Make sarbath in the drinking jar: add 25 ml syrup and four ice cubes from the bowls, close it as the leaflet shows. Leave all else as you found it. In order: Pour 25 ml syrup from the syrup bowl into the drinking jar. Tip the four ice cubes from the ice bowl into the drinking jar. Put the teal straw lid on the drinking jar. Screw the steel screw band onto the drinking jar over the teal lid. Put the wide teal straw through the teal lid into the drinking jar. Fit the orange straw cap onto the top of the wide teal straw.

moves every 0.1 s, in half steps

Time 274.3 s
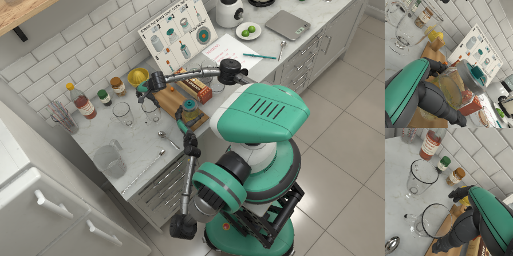C559 R413783458500600500419500559096t515490623i524606624m506604625r490541565l479539559e508763475 L459811457545509589589500455096t515512623i521394624m504394625r487393622l472396602e450819321

hold
hold
hold
R506496505500502500500t500509501i500492501m500494500 Lt500490501i500505501m500506500r500506500l500504502
R515494513500506500500t500515501i500487500m500488500 Lt500484501i500511501m500512500r500511500l500508504
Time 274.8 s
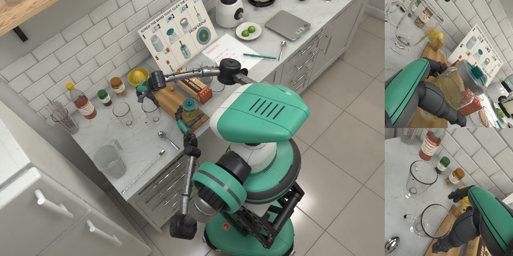C559 R413782458500600500420500560096t515491624i523602625m506603625r490540566l479539559e508763475 L459811457545509589589500455096t515511623i521395625m504395625r487395622l472397603e450819321

R531498528500510500500t500515501i500487500m500487500 Lt500484501i500512501m500513500r500512500l500508504
R552504544500514500500t500512500i500490500m500487500 Lt500487500i500512500m500513500r500512500
R573512562500520500500t500512500i500489500m500488500 Lt500499500i500511500m500511500r500512500l501506503
R588520575497524500500t500513500i500488500m500488500e577516549 Lt500488501i500503501m500501501r500501500
R597526581499528499500t500511500i500489500m500488500 Lt501472499i499508501m500503500r500503500
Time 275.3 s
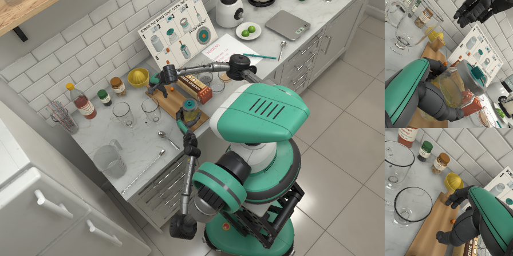C559 R428784471499600500430500571054t515513625i523582625m506583625r490540566l479539559e521766484 L459811457545509589589500455075t516500624i521410626m504410625r487409622l473408608e450819321

R601526582500528500500t500502500i500499500m500499500 Lt502456494i499513501m500505500r500504500
R600526583500528500500t501513498i500494499m500494499r500500498l500501498 Li499517500m500509499l499501500
R599528585499528499500t500501500i500496500m500497500r499500500l500501500 Li500519500m500511499l499503501
R597528583499528499500t500507499i500495500m500495500r500500499e599506521
R598528582499528499500t501518496i499489499m500489498r500501498l500500499e600498514 Ll500503501
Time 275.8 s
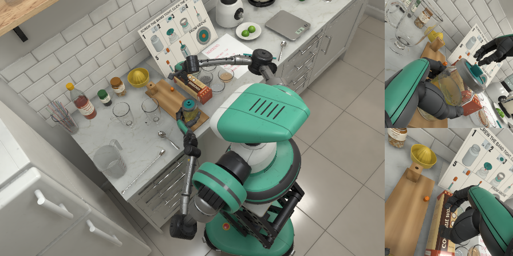C559 R455792493498600500450500587036t515522624i523574625m506574625r490540565l479539559e547771492 L459811457545509589589500455072t517495625i521408626m504408625r487407621l473410609e450819321

R600526583501528499500t500501500i500499500m501500500r500500501l500500501 Lt500461493l500502501
R598526582501528499500t500494501i501502500m500501501
R598528582499528499500
R598528582499528499500 L500500500
R598528582500528500500t500497500
